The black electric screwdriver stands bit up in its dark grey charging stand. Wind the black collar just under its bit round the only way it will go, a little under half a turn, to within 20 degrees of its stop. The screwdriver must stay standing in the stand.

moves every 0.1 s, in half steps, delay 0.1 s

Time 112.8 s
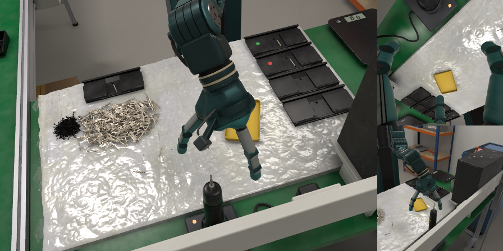C552 R505641347500600499444500583148t500416653i573542653m427542653e505589427

hold
R500482496499500502500t500506500i495497500m505497500
R499454488497502505500t500512500i490494500m510494500
R497428479498504510500t500511500i490494500m510494500
R497414474496504514500t500508500i491495500m509495500
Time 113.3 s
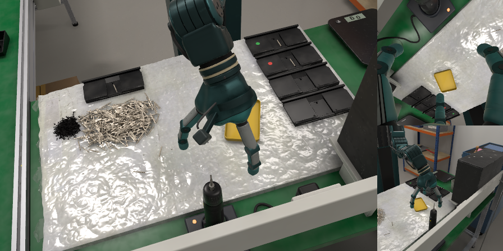C552 R505635346497600498444500583133t500425653i565537653m435537653e505588427

R497406470495506515500t500506500i491495500m509495500
R496406467495506515500t500505500i491495500m509495500
R494408462494506517500t500506500i491495500m509495500
R496410458494506522500t500507500i491495500m509495500
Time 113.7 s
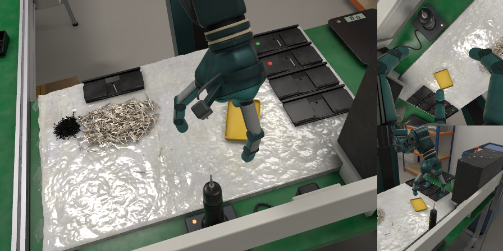C552 R503614339486599494448497585111t500434653i554531653m446531653e506584419

R495418451492508525500t500508500i490494500m510494500
R493432446491510529500t500508500i490494500m510494500
R494462442490510531500t500508500i492495500m508495500
R494496442489510532500t500508500i496498500m504498500
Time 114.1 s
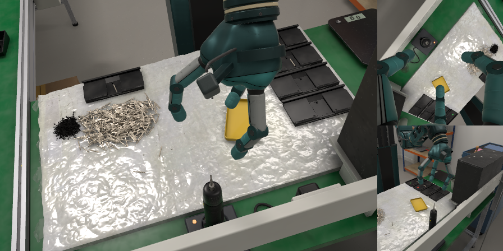C552 R501598327466594490455493589086t500443653i542524653m458524653e510576407

R494522448488510530500t500508500i497499500m502499500
R494538462491506523500t500499499m502499499
R498532477493502514500t500507498i487493497m513493497
R499516493t500503500i499500500m501500500
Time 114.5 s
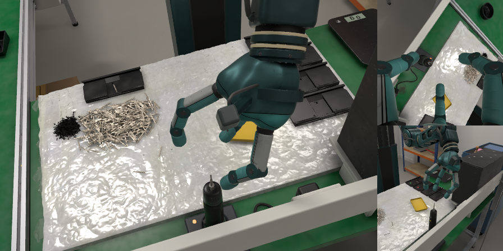C552 R499603317447584487462490592072t500451652i536521652m464521652e516572403

R500506500t500505500
R499502502500500500500
Rt500501500
Ri499499500m501500500
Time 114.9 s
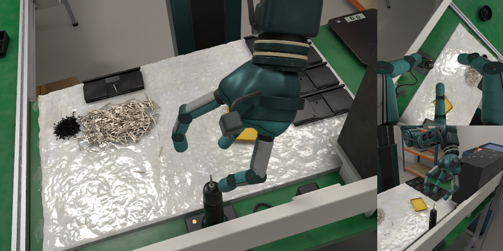C552 R499603317447584487463490592072t500455652i538522653m462522653e516573404

R500516500t500505501i495497500m504497500
R498538499t500510501
R498560499t500505500i495497500m505497500
R498574499t500505500i495497500m505497500
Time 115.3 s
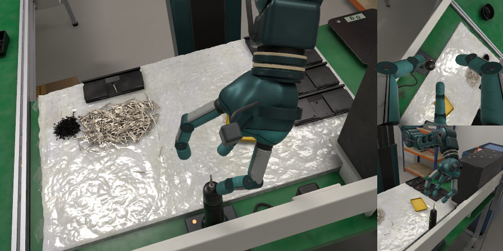C552 R499609317447584487463490592062t500462653i534520653m465520653e516573404

R500578500t500504499i496497499m504498499
R500572500t500512497i487493496m512493496
R500560500t500501500i499500500m501499500
R500544500
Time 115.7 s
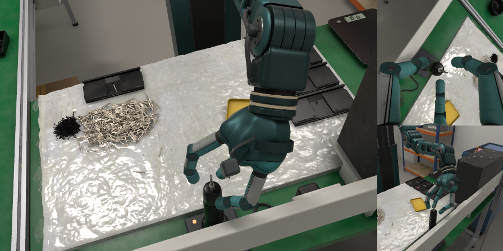C552 R499625317447584488463490592042t500470651i525514651m474515651e516575406

R500526500
hold
hold
Rt500501500i499500500
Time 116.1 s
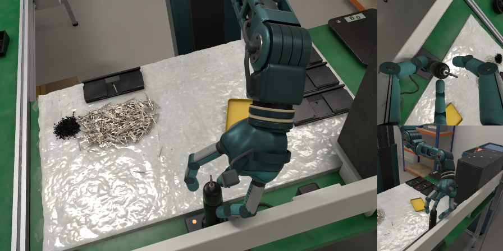C552 R499630317447584487463490592051t500466653i529517653m471517652e516575406

Rt500505500i495497500m504498500
Rt500505500
R501500498t500505500i495497500m504498500
Rt500505500i495497500m504498500
Rt500505500i495497500m504498500
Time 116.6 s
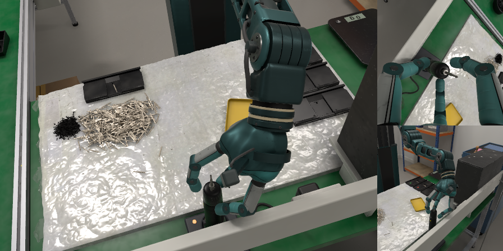C552 R499630317447584487463490592040t500472653i524514653m474515652e516575406

Rt500505500i495497500m504498500
Rt500505500i499500500m501500500
Rt500505500
Rt500505500i500500499
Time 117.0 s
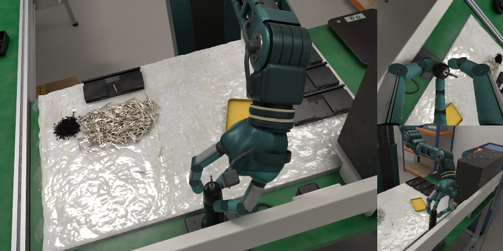C552 R499630317447584487462490592033t500478653i521512653m476514653e516575406

Rt500505500
Rt500503498i494496497m505497498
Rt500508496i486492494m513492495
Rt500514493i479488490m520488490
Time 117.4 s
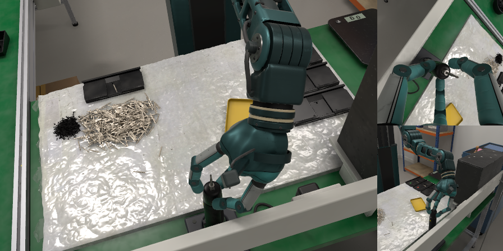C552 R499630316447584487462490592030t500482652i521512652m477513652e516575406

Rt500515492i478488489m521488489
Rm521488489
R500500500t500514493
hold
Ri479489489
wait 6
R500504500
R500508500i479489489m522488489
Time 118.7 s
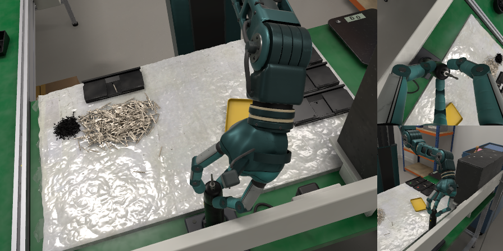C552 R499630317447584487462490592028t500483652i520511652m477513652e516575406

R499510502500496500500i479489489m521489489
R499510502500488500500i479489489
R499510502500478500500i479490489
R498510504500468500500i479490489m521489490
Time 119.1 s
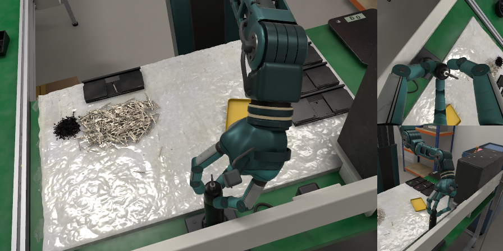C552 R499630316448584484457490590028t500483652i520511652m477513652e515575406

R497510505500464500500i479490489m521489490
R497510505500462500500i479490489m521489490
R497510505500460500500i479490489m521489490
R498510504500460500500i479490489m521489490
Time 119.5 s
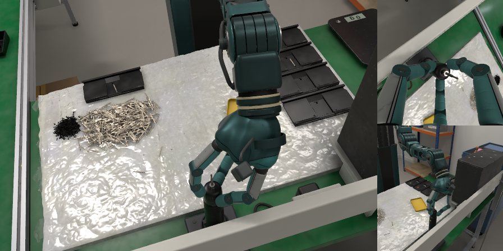C552 R499630317454584470434490575028t500483652i520511652m477513652e512580412

R496510503500462500500i479490489m521489490
R496510503500462500500i479490489m521489490
R496510505500462500500i479490489m521489490
R496510505500462500500i479490489m521489490
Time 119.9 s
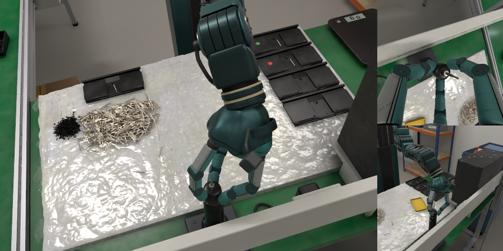C552 R499630317464584458416490553028t500483652i520512652m477513652e508582416

R496510503500462500500i479490489m521489490
R496510503501460498500i479490489m521489490
R496510503501460498500i479490489m521489490
R496510503500462500500i478490489m521489490
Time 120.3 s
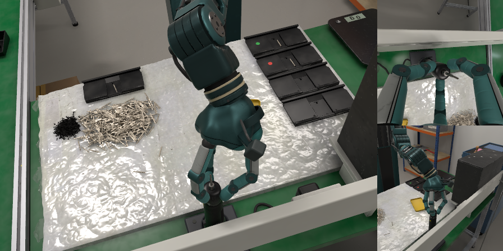C552 R499630317478584450404490527028t500483652i520512652m477513652e504582416

R496510503500462500500i478490489m521489490
R496510500501462498500i478491489m521489490
R496510500501464498500i478491489m521489490
R496510500500466500500i478491489m521489490
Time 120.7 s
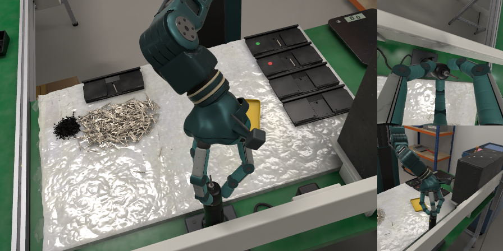C552 R498630317492584446400490499028t500483651i520512652m477513652e500580413

R497510501500472500500i478491489m521489490
R497510501501478498500i478491489m521489490
R499510502501486498500i478491489m521489490
Ri478491489m521489490
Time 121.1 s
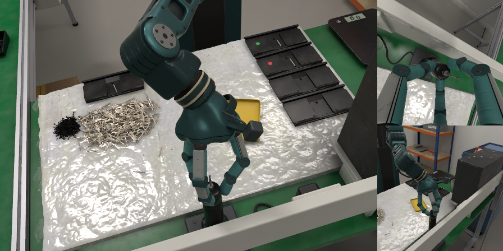C552 R498630318503584445402490480028t500483651i520512652m477513652e496577410

R500510500i478491489m521489490
Ri478491489m521489490
Rt500513494i479491490m520490491
Rt500506497i490496496m510495496
R498506499t500499500i500500501m500500501
Ri501500500m499501500
R500504500t500499500i501501500m499501500
R499502502t500498500i501501499m498501500
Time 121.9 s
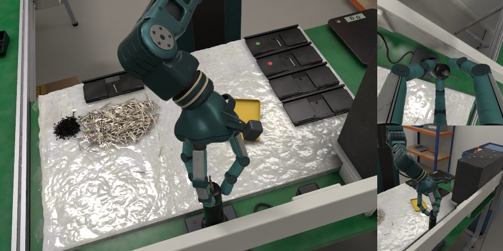C552 R498630317504584445403490479031t500481652i522512653m477514652e496576409

R499500502t500497500i502501499m497502500
R500498500500506500500t500486500i508504499m491505500
R500498500500514500500t500484500i508504500
R503498499500522500500t500490500i505503500m495503500
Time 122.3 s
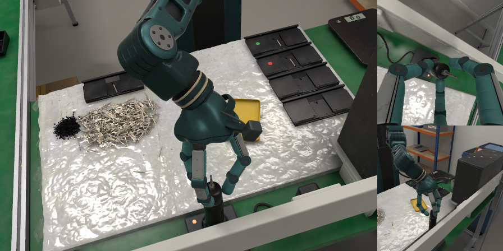C552 R498630318503584445402491481040t500475652i525514652m472516652e496577410

R504500500500530500500m500500501
R504500500500536500500m503499500
R504500500500538500500
R503500499499538502500
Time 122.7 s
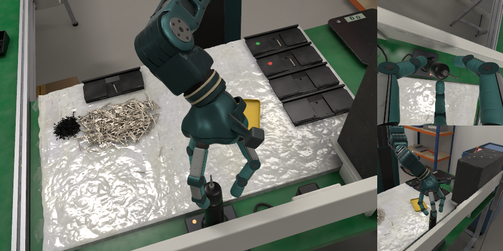C552 R498630318491584446400491502054t500465652i530517652m469518653e499580413

R503502499499538502500
R504500497500538500500
R503500499500538500500
R503500499500538500500
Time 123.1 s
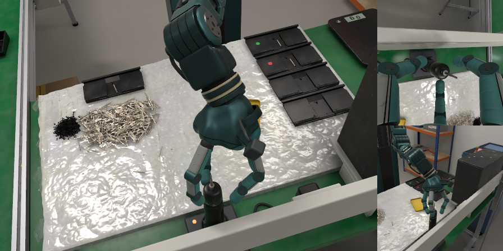C552 R498630317476584452405490531053t500465652i530517652m470517652e504582416

R504500497500538500500
R504498497497536501500
R503498499499536502500
R503500499500538500500
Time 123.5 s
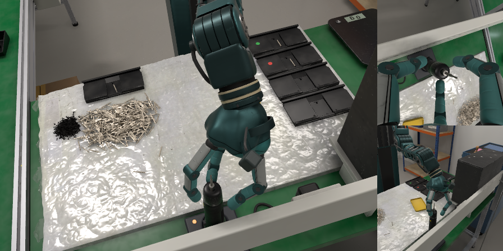C552 R499630317463584460418491556053t500465652i530517652m470517652e508583416

R502500496500538500500
R502500496500538500500
R502500496500538500500
R501500498500536500500
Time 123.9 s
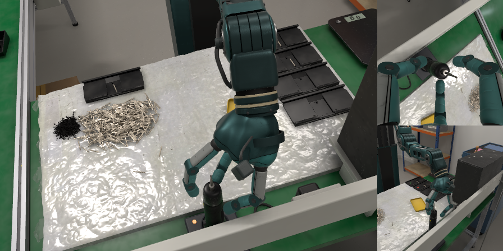C552 R499630317453584472437490577053t500465652i530517652m470517652e512580412

R501498498499532502500
R503500499500526500500
R503500499500520500500
R501498498500512500500
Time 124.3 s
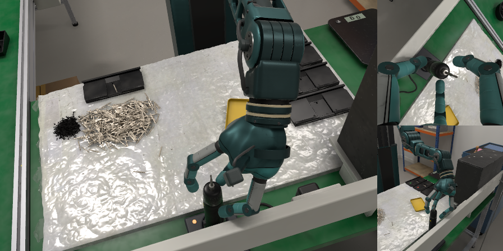C552 R499630317448584484458490590053t500465652i530517652m470517652e515576407

R500500500
hold
hold
hold
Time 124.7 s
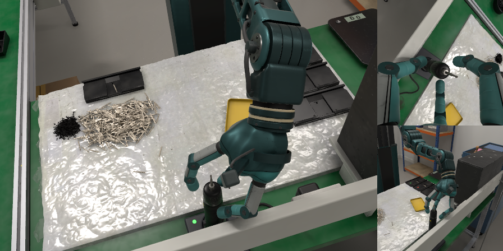C552 R499630317447584487462490592053t500465652i530517652m470517652e516575406

Rt500504500i496498500m504498500
R500502500
Rt500504500m504498500
Rt500504500i496498500m504498500
Rt500504500m504498500
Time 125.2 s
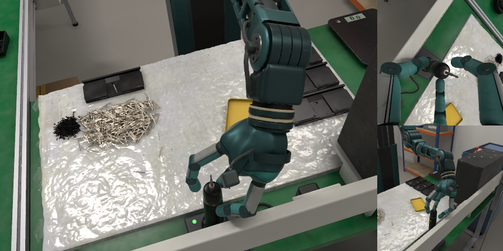C552 R499630317447584487462490592045t500469652i526515652m474515652e516575406

Rt500504500i496498500m504498500
Rt500504500i496498500m504498500
Rt500504500m504498500
Rt500504500i499500500m499500500
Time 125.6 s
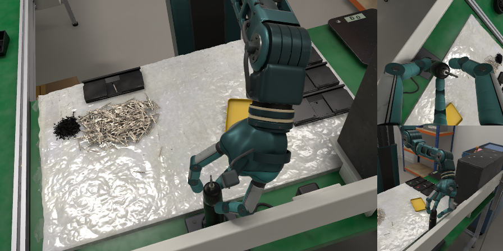C552 R499630317447584487462490592035t500474652i522513652m477513652e516575406

Rt500504501i501500500
Rt500504501
Rt500505500
hold
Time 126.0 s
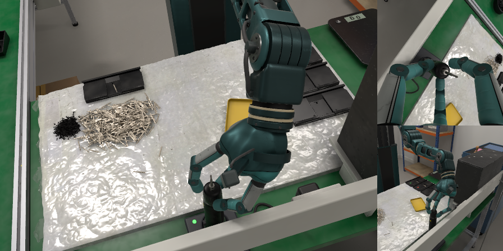C552 R499630317447584487462490592033t500479653i523513652m477513652e516575406

Rt500506497i492495497m508495497
Rt500511495i484491493m517490493
Rt500515492i479488489m522488489
Rt500512494i484491492m517490492
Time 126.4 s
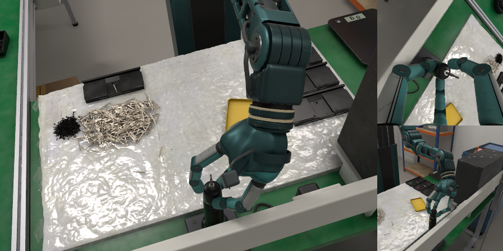C552 R499630317447584487462490592028t500482652i521512652m478513652e516575406

Rt500509495i487493494m514492493
Rt500511495i485492493m516491492
Rt500509496i487493494m514492494
hold
Ri487493494
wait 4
R500502500
R500508500
R499510502500496500500
R499510502500488500500t500511495i484492493m516490492
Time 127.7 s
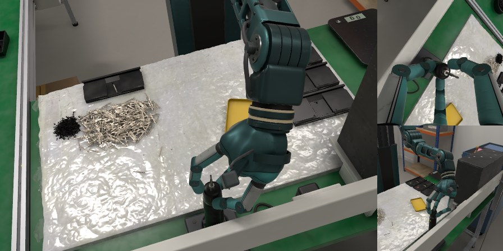C552 R499630316447584487462490592028t500482652i521512652m478513652e515575406

R498508504500478500500t500512494i482491491m518489491
R498508504500468500500t500514493i480489490m520488490
R498508504500464500500i480489490
R497508505500462500500i480489490
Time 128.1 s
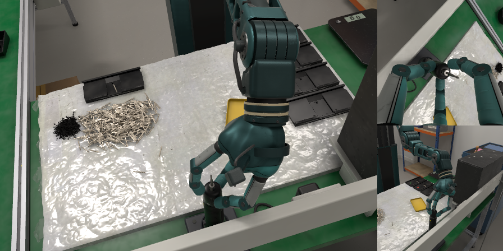C552 R499630317450584479448491585028t500483652i521512652m478512652e514578409

R497508505499460502500i480490490
R498508504500460500500
R496508503500462500500
R496508503500462500500
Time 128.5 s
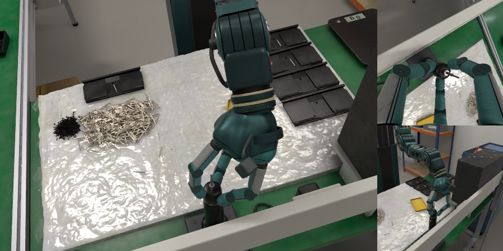C552 R499630317458584466426491567028t500483652i521512652m478512652e510582414

R496508503500462500500
R496508503500462500500
R496508503500462500500
R496508503500460500500
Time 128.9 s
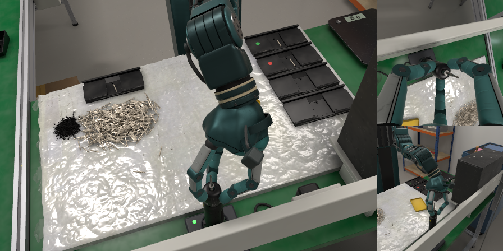C552 R499630317469584455411490544028t500483652i521512652m478512652e506583416

R495508502500460500500
R495508502500462500500
R495508502501462498500
R496508500501462498500
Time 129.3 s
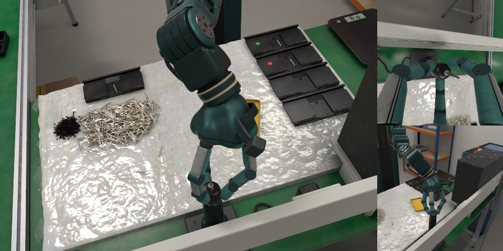C552 R498630318485584448401490513028t500483652i521512652m478512652e501581414

R497508501500462500500
R497508501500466500500
R497508501501472498500t500513494i480490490
R497508501501480498500i480490490
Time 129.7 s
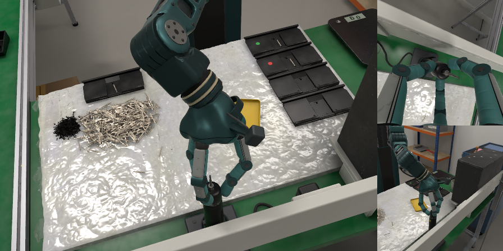C552 R498630318497584446401490489028t500483652i521512652m478512652e498578411

R498508499500488500500i480490490
R500508500500494500500i480490490
Ri480490490
Ri480490490
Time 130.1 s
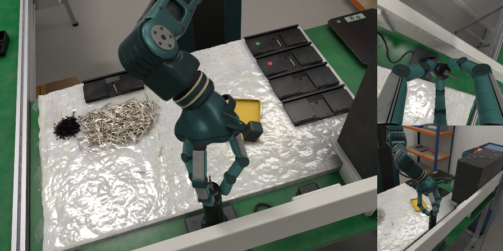C552 R498630318503584446403490479028t500483652i521512652m478512652e496576409

Rt500512494i481490490m519488490
Rt500506497i490495496m509494496
R498506499t500499500i500500501m500500501
R498504499i501500500m499501500
R498502499t500499500i501501500m498501500
R500500500t500498500i501501499m498501500
R499498502t500497500i502501500m497502500
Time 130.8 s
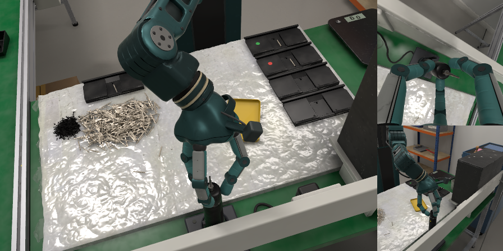C552 R498630318503584446403490479032t500481652i523513653m477513652e496576409

R499486502500502500500t500486500i508504500m492505500
R501466503500504500500t500481500i512507500m488507500
R503442508500508500500t500480500i515509500m485509500
R502418519500512500500t500483500i516509500m484509500
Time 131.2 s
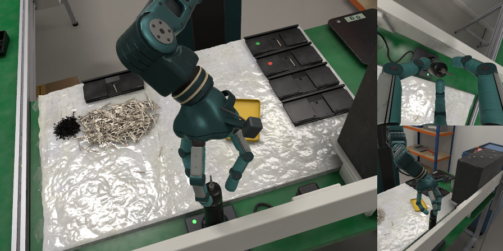C552 R498627318503584446402490481052t500467652i529517652m469518652e496577410

R504410537500514500500t500484500i516509500m484509500
R506418558500516500500t500483500i516509500m484509500
R505440578500516500500t500483500i516509500m484509500
R507462592500516500500t500483500i516509500m484509500
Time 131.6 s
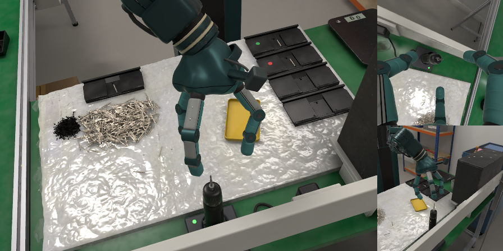C552 R499609326497584446401490491097t500445652i549528653m450529653e498581416

R507482596500514500500t500486501i516509500m484509500
R507498596501512498500t500483500i514508500m487507500
R505508582503510499500t500490500
R504512562502508501500t500492500
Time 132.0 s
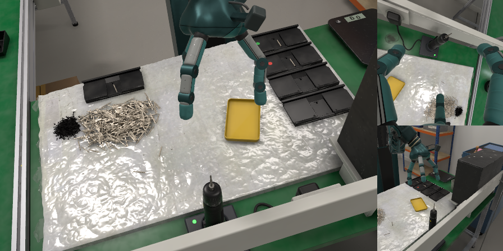C552 R500603346491584446400491501143t500423653i570540653m429541653e502590431

R503510535t500496500
R502504514t500499500
hold
hold
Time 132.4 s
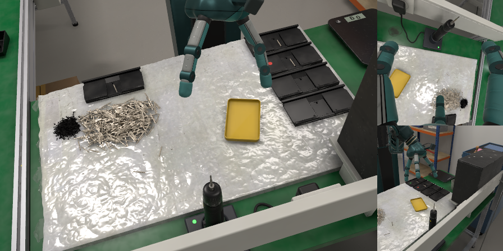C552 R501605355489584447401490505148t500415653i573542653m427542653e504593439

hold
hold
R500500500
hold
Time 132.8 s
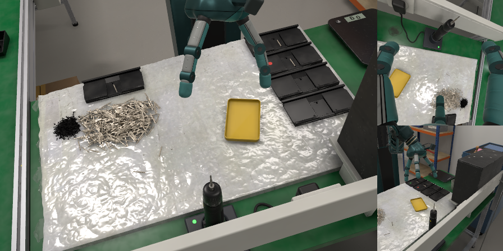C552 R501605355489584447401490505148t500416653i573542653m427542653e503593439

hold
hold
hold
hold
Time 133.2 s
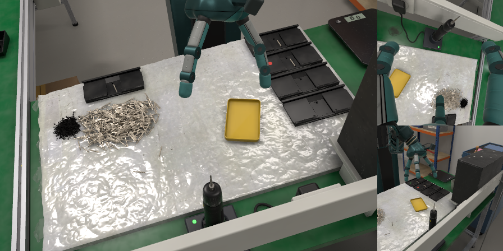C552 R501605355489584447401490505148t500416653i573542653m427542653e503593439

hold
hold
hold
hold
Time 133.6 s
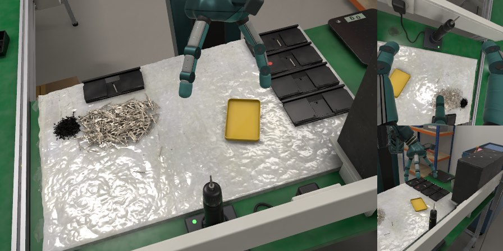C552 R501605355489584447401490505148t500416653i573542653m427542653e503592439

done
